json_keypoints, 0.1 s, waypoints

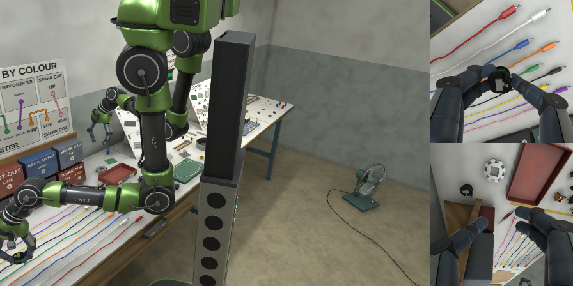R 529 -307 184, -1 28 -96, -100 0 1, 38, tips 0 -28 145, 12 27 147, -12 27 146. L 430 366 121, 0 0 -100, 81 59 0, 15, tips 0 16 144, 12 -15 146, -12 -15 145. Base. Camera -222 969 914, 13 -89 -45, -98 -19 9
{"right": {"points": [530.3, -340.3, 299.6, 558.3, -307.2, 184.1, 500.6, -307.5, 184.4], "thumb": [0.0, -27.5, 145.0], "index": [11.5, 27.2, 146.9], "middle": [-11.5, 27.4, 146.5]}, "left": {"points": [430.2, 365.9, 241.0, 444.1, 376.1, 121.0, 416.0, 355.5, 121.1], "thumb": [0.0, 16.5, 144.1], "index": [11.5, -15.4, 145.7], "middle": [-11.5, -15.5, 145.5]}, "base": [0.0, 0.0, 0.000]}

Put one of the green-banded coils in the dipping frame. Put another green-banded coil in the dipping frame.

{"right": {"points": [530.2, -342.2, 299.2, 558.4, -309.2, 183.6, 500.0, -309.6, 184.0], "thumb": [0.0, -27.8, 145.1], "index": [11.5, 27.6, 147.0], "middle": [-11.5, 27.0, 146.4]}, "left": {"points": [429.9, 363.4, 242.1, 438.0, 369.9, 122.1, 421.6, 357.9, 122.1], "thumb": [0.0, 7.0, 140.6], "index": [11.5, -8.3, 143.4], "middle": [-11.5, -6.4, 142.3]}, "base": [6.2, 16.9, 0.010]}
